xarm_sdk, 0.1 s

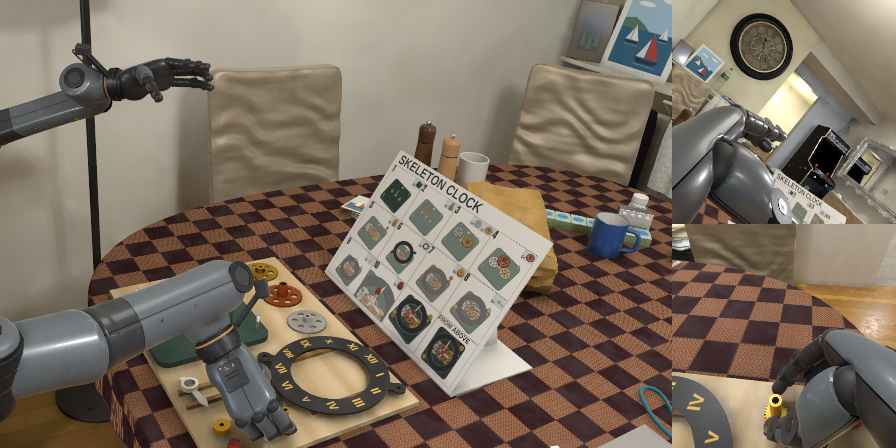R 453 -484 36, 54 -2 -84, -28 -95 -16, 11, tips 17 27 124, 25 65 125, 6 44 75, -13 40 67. L 581 99 358, 21 -98 -3, -94 -19 -30, 96, tips 17 13 122, 29 -106 123, 6 -107 125, -18 -107 121. Base. Camera -12 -1092 736, 59 68 -44, 79 -61 11
right.set_servo_cartesian([453.4, -484.4, 36.1, -169.1, -31.3, -22.4])
right.set_gripper_position(98)
right.move_thumb(16.7, 27.0, 123.7)
right.move_index(25.2, 65.3, 125.0)
right.move_middle(5.6, 43.8, 74.9)
right.move_ring(-13.1, 40.3, 66.7)
left.set_servo_cartesian([580.8, 98.7, 358.2, -96.4, -72.7, -162.0])
left.set_gripper_position(850)
left.move_thumb(16.8, 12.6, 122.0)
left.move_index(29.1, -106.0, 123.5)
left.move_middle(5.6, -106.9, 124.6)
left.move_ring(-18.0, -107.0, 121.0)
base.move(0.0, 0.0, 0.0)

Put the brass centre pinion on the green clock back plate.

right.set_servo_cartesian([453.3, -484.3, 36.2, -169.1, -31.3, -22.4])
right.set_gripper_position(21)
right.move_thumb(16.7, 32.9, 123.7)
right.move_index(24.2, 60.4, 125.0)
right.move_middle(5.6, 43.8, 74.2)
right.move_ring(-13.1, 40.2, 66.7)
left.set_servo_cartesian([580.7, 98.8, 358.3, -96.4, -72.7, -162.1])
base.move(-0.2, 0.0, 0.0)
